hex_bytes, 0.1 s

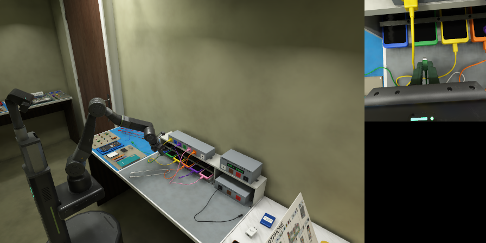R -140 926 1403, 31 89 33, 72 0 -69, 11. Base. Camera 1013, 0 43 90, 100 -1 0

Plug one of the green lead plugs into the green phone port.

82180A8A1800800800FFF800800800
